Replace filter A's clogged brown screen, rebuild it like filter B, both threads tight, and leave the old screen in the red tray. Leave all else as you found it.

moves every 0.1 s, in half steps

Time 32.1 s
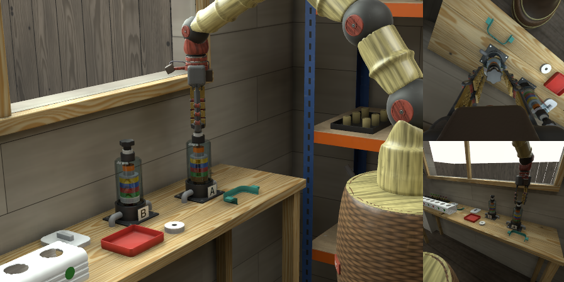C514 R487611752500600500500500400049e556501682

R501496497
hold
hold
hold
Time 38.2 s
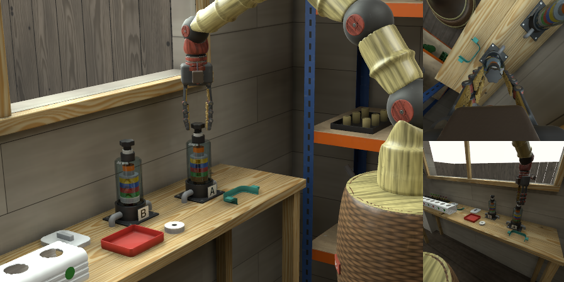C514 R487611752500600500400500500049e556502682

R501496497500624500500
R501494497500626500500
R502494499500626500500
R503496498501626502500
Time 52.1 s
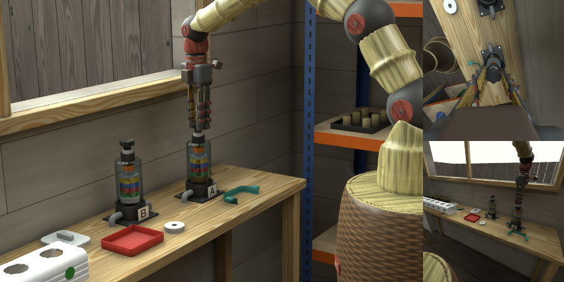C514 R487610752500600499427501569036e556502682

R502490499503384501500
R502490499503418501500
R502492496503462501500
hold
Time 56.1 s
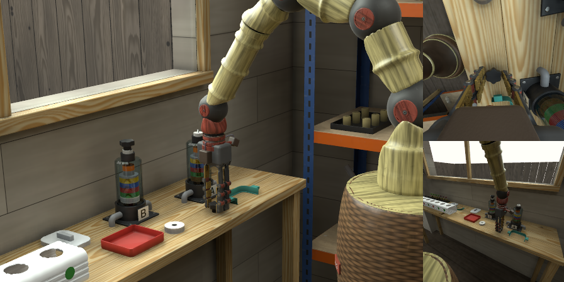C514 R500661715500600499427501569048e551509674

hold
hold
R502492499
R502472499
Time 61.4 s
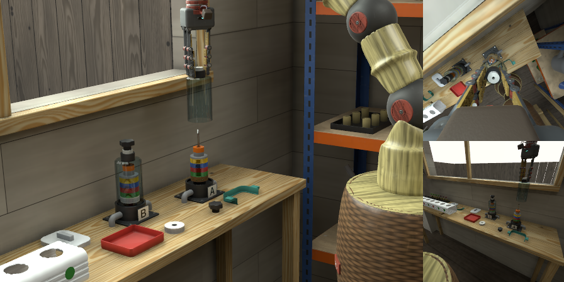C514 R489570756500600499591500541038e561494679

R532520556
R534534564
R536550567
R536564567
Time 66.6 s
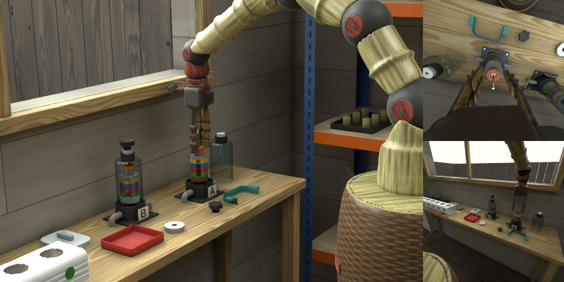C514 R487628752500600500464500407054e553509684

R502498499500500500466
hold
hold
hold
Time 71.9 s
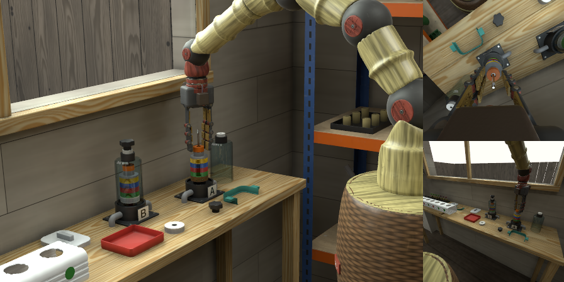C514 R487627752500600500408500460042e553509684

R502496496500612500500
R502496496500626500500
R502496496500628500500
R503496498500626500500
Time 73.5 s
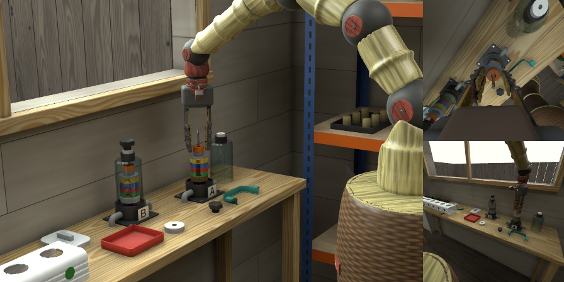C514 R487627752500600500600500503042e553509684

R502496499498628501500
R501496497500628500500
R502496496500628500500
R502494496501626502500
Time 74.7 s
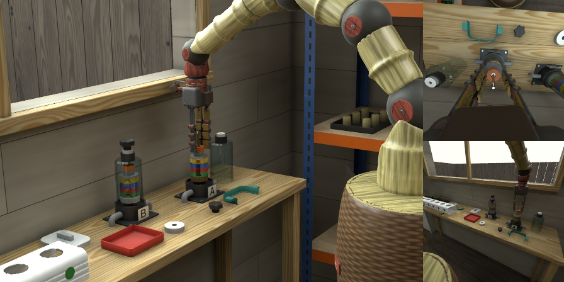C514 R487627752500600499450499413042e553509684

hold
R502496499503500501478
hold
R502496496500500500500
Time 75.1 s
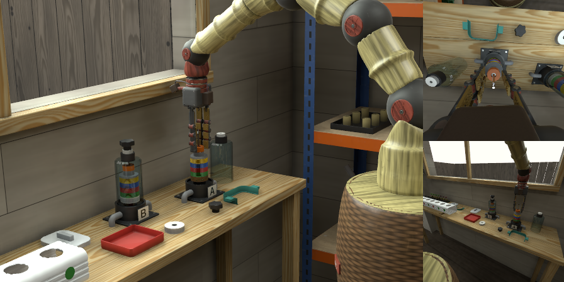C514 R487627752500600500450500413042e553509684

hold
hold
hold
hold
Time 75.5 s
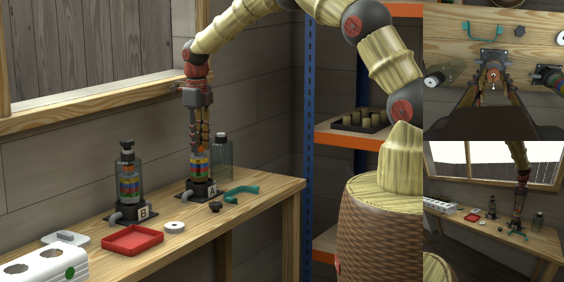C514 R487628752500600500450500413032e553509684

hold
hold
hold
R502494499500492500500
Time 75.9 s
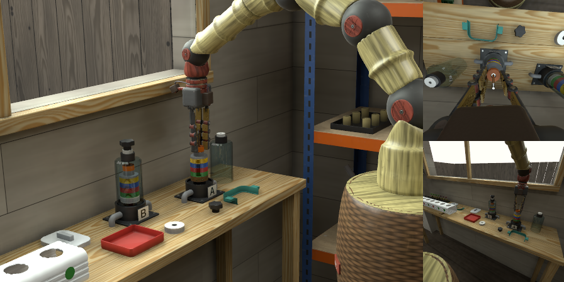C514 R487628752500600500450500413032e553509684

R502494499500450500500
R502494499502404499500
R502494499502378499500
R502494499502374499500
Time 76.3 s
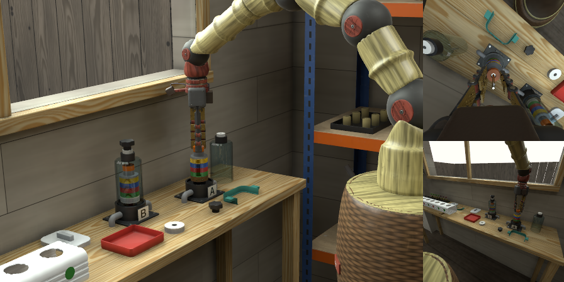C514 R487628752500600500513500401032e553509684

R502494499502372499500
R502494499502372499500
R502494499500372500500
R502494499500372500500
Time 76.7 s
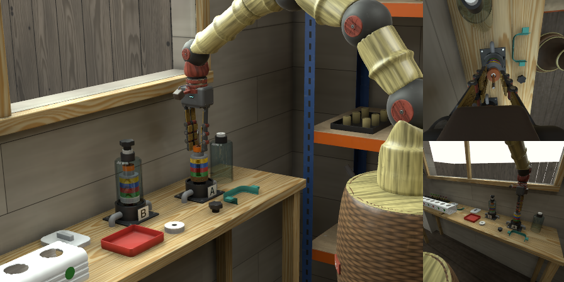C514 R487628752500600500585500447032e553509684

R502494499502372499500
R502494499502372499500
R502494499500372500500
R502494499500372500500
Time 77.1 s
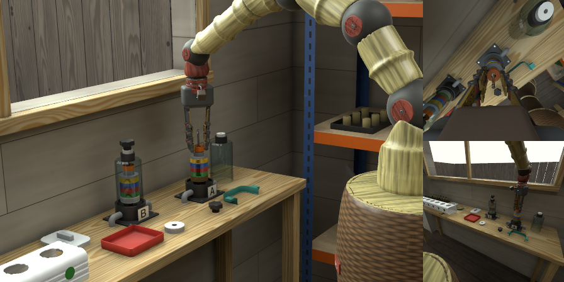C514 R487627752500600499594500533032e553509684

R502494499502374499500
R502494499502374499500
R502494499502372499500
R502494499502372499500
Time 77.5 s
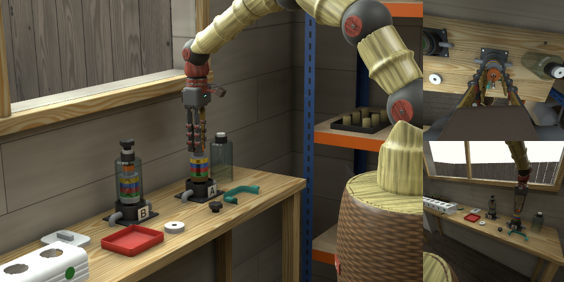C514 R487627752500600499535501594032e553509684

R502494499502372499500
R502494499502372499500
R502494499502372499500
R502494499503372501500
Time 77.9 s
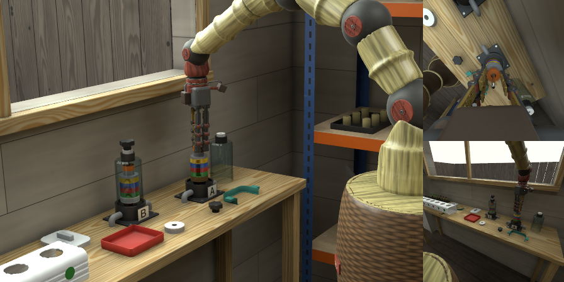C514 R487627752500600499449501586032e553509685

R502494499503372501500
R502494499503372501500
R502494499503372501500
R502494499503372501500
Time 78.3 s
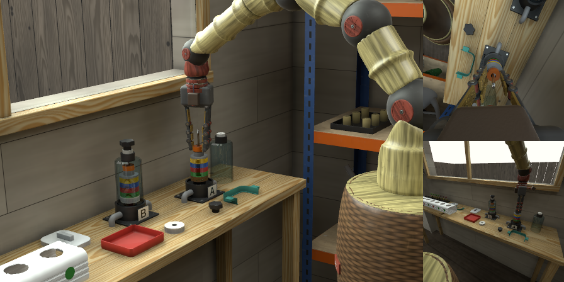C514 R487627752500600499401500515032e553509685

R502494499503372501500
R502494499502382499500
R502494499500422500500
R502494499501466502500
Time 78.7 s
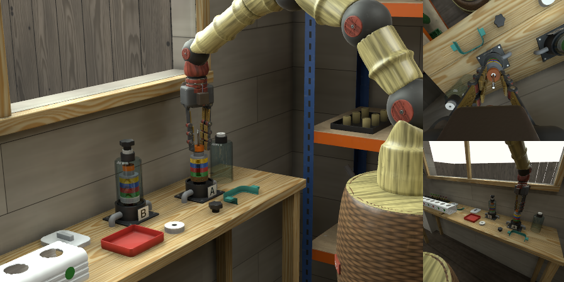C514 R487627752500600499413500450032e553509685

hold
hold
R502494499500502500510
hold
hold
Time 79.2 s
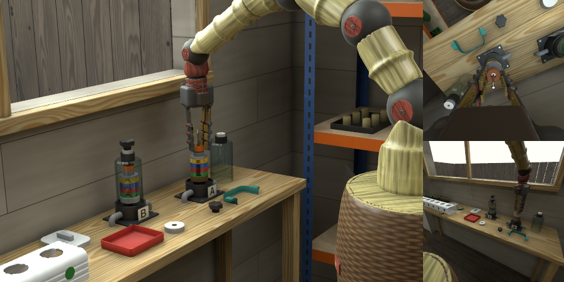C514 R487627752500600499414500449032e553509685

hold
hold
hold
R502498496500508500500
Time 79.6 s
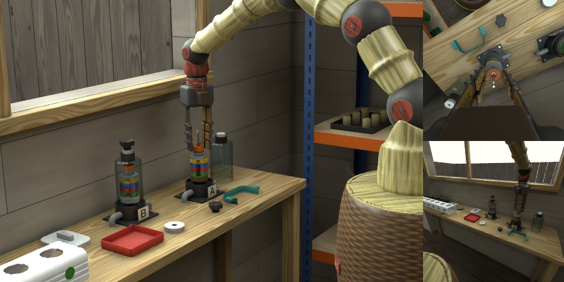C514 R487627752500600500414500450042e553509684

R502498496501548502500
R502498496501594502500
R502496496500622500500
R502496496500628500500
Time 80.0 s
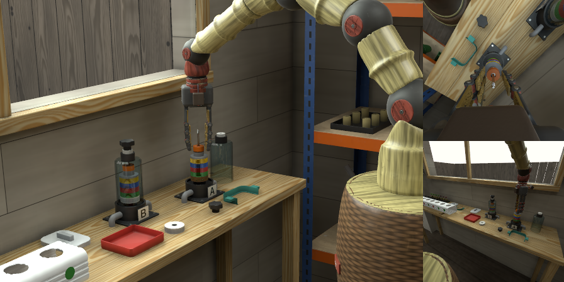C514 R487627752500600500400500501042e553509684

R503496498500628500500
R503496498500628500500
R503496498499628503500
R501496497501628502500
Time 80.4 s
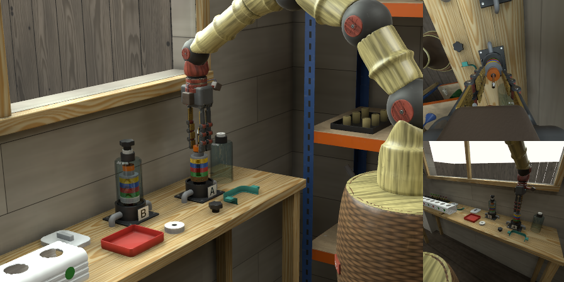C514 R487627752500600500438500578042e553509684

R503496498500626500500
R501496497500626500500
R503498498498628501500
R502496499499628503500
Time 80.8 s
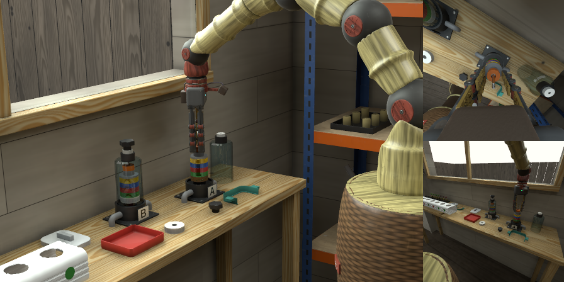C514 R487627752500600500521500598042e553509684

R503496498501628502500
R502494496500628500500
R502496496500628500500
R502496499498626501500
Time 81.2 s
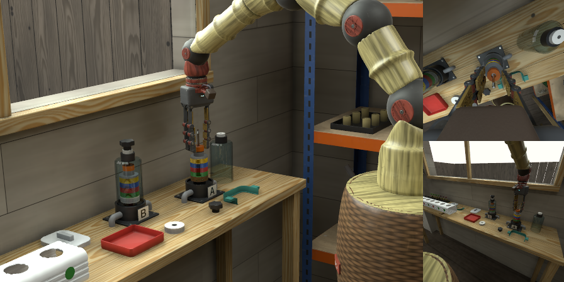C514 R487627752500600500589500545042e553509684

R502496499499626503500
R503494498501628502500
R502494496500628500500
R502496496500628500500
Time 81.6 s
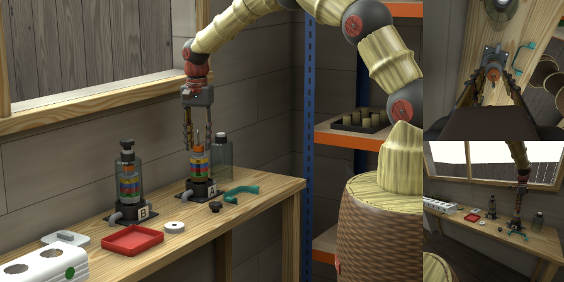C514 R487627752500600500592500460042e553509684

R501498497501626502500
R502498499501626502500
R503496498499628503500
R503496498498628501500
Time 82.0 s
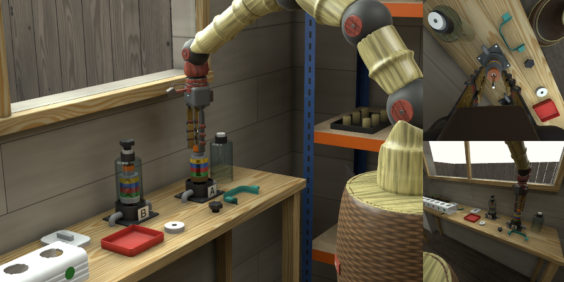C514 R487627752500600500527500404042e553509684

R502496496500628500500
R501496497500620500500
R501494497501578502500
R502494499501532502500
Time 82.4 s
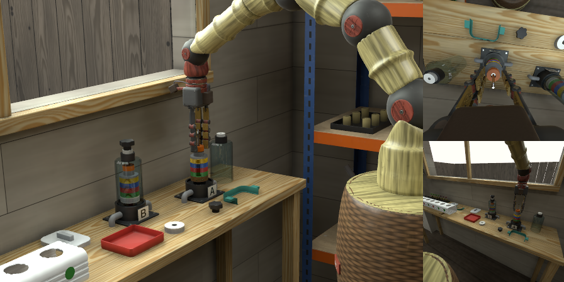C514 R487627752500600500452500412042e553509684

hold
hold
hold
R503496498500500500478
hold
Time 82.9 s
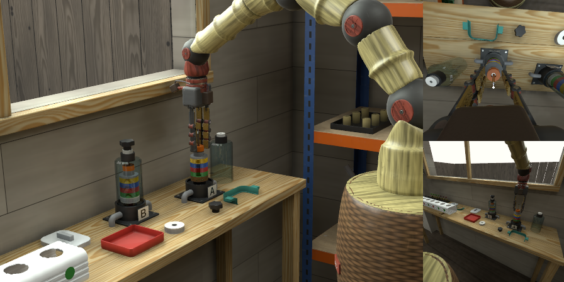C514 R487627752500600500450500413042e553509684

hold
hold
hold
hold
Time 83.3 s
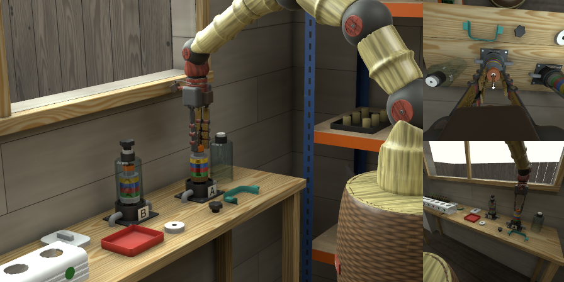C514 R487627752500600500450500413032e553509684

hold
hold
R502496499500474500500
R502496499500426500500
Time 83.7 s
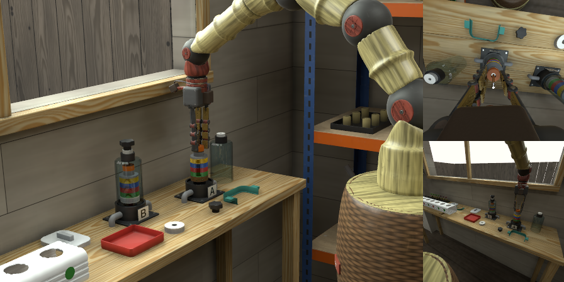C514 R487627752500600500461500408032e553509684

R502496499502388499500
R502496499502374499500
R502496499502372499500
R502496499502372499500
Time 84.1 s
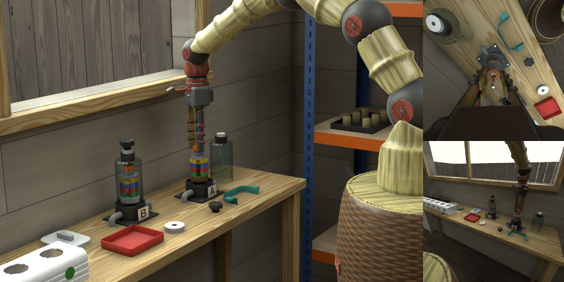C514 R487627752500600500544500410032e553509684

R502496499502372499500
R502496499502372499500
R502496499502372499500
R502496499502372499500
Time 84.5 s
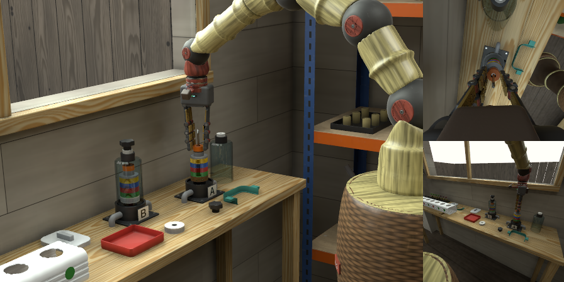C514 R487627752500600500598500478032e553509684

R502496499502372499500
R502496499502372499500
R502496499502372499500
R502496499502372499500
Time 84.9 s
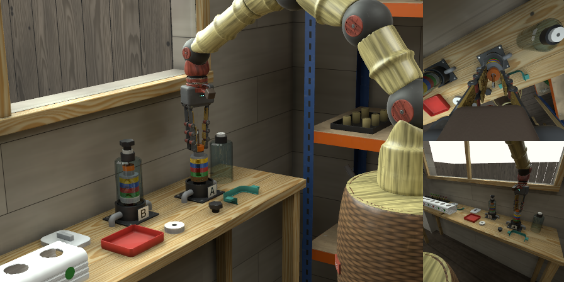C514 R487627752500600499579500562032e553509684

R502496499502372499500
R502496499502372499500
R502496499502372499500
R502496499502372499500
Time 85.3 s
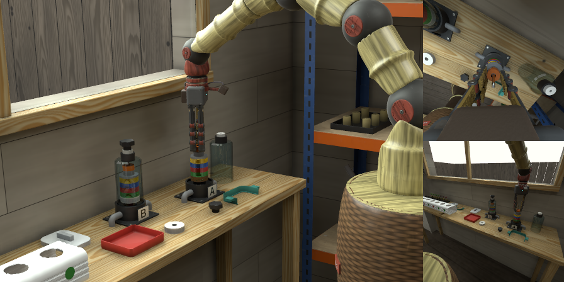C514 R487627752500600499502501600032e553509684

R502496499502374499500
R502496499503374501500
R502496499503372501500
R501496497503372501500
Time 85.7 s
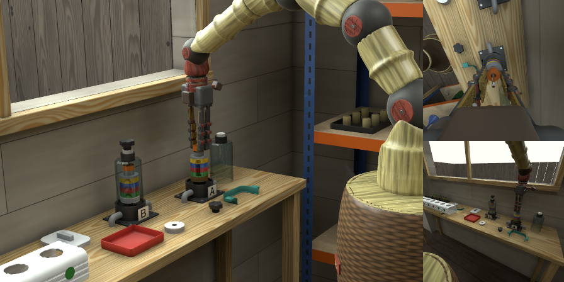C514 R487627752500600499424501565032e553509685

R501494497503372501500
R501494497503372501500
R502492499503372501500
R502492499503372501500
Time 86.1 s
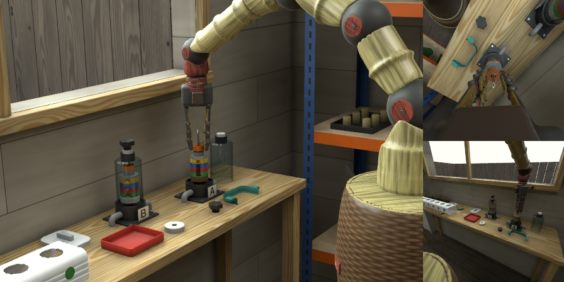C514 R487627752500600500402500482032e553509684

R502492499500400500500
R502492499500446500500
hold
hold
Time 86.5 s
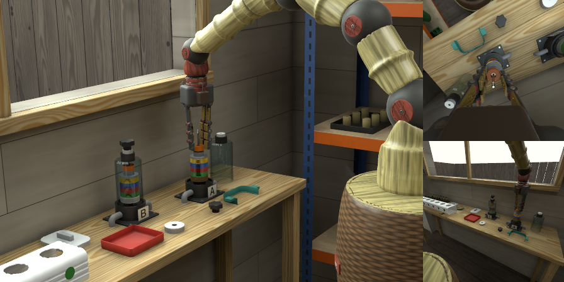C514 R487627752500600500414500449032e553509684

hold
R503496498
hold
R503496498500500500500
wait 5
R503496498500500500510
hold
hold
hold
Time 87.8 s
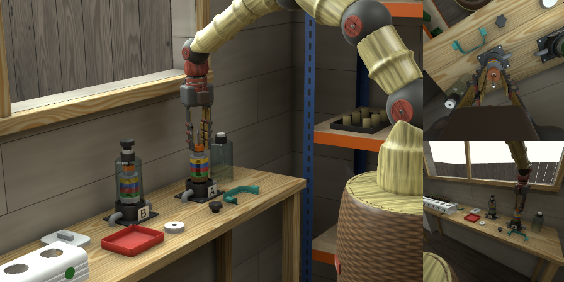C514 R487627752500600499414500449038e553509684

hold
R501496497
R501496497501512502500
R501496497501554502500
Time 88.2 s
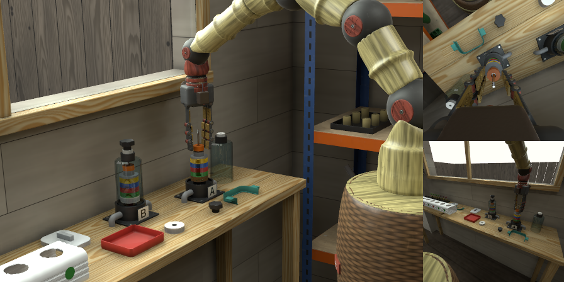C514 R487627752500600500411500455042e553509684

R502496496501598502500
R502498496500622500500
R502498496500626500500
R502496499500628500500
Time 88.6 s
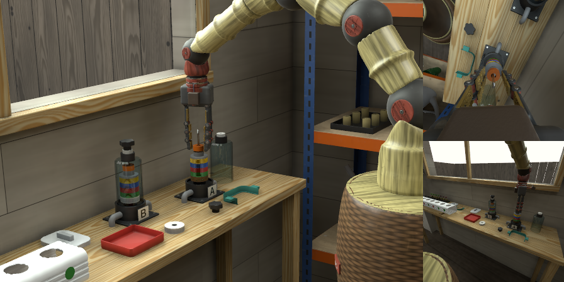C514 R487627752500600500406500535042e553509684

R502496499500628500500
R503496498501628502500
R502496496501628502500
R502494496499628503500
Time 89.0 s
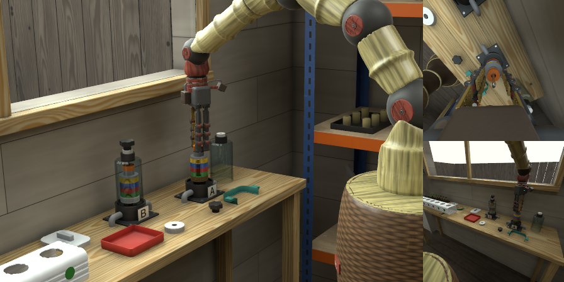C514 R487627752500600500469500595042e553509684

R502496499498626501500
R503498498498626501500
R502498499500628500500
R502496496500628500500
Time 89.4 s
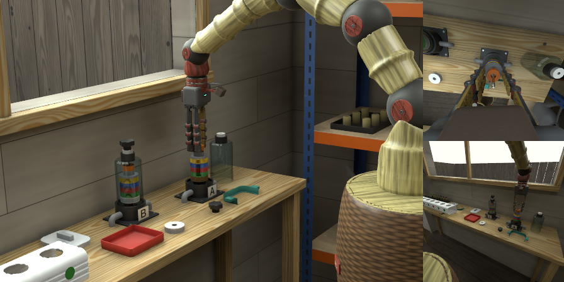C514 R487627752500600500554500584042e553509684

R502494496500628500500
R503494498501628502500
R502496499501628502500
R503496498499626503500
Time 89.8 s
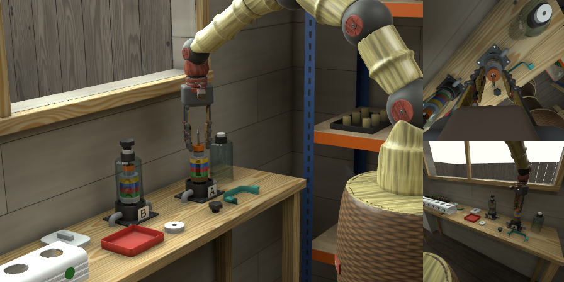C514 R487627752500600500599500512042e553509684

R502496496498626501500
R503496498498628501500
R501496497500628500500
R502496499501628502500
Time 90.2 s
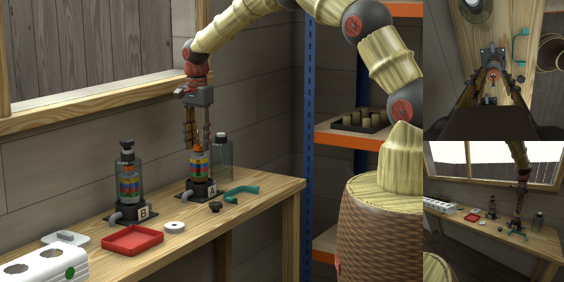C514 R487627752500600500572500431042e553509684

R501496497501626502500
R503496498501628502500
R503496498500628500500
R503496498498628501500
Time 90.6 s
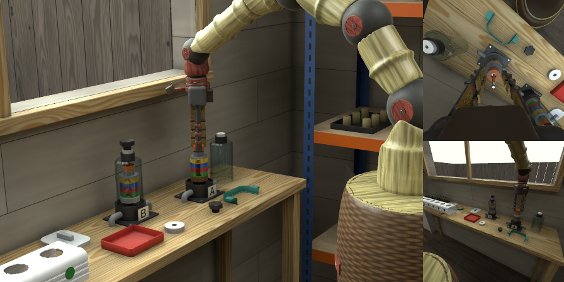C514 R487627752500600500492500400042e553509684

R501496497499616503500
R501496497501572502500
R502494496500528500500
hold
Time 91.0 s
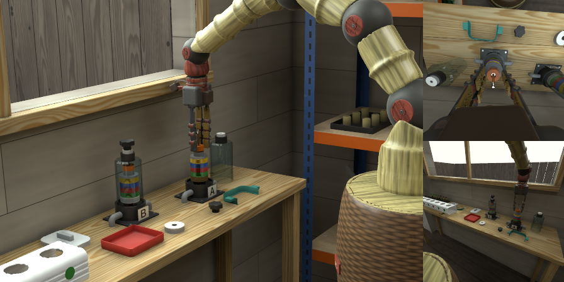C514 R487627752500600500450500413042e553509684

R502496499500500500500
R502498499500500500478
hold
hold
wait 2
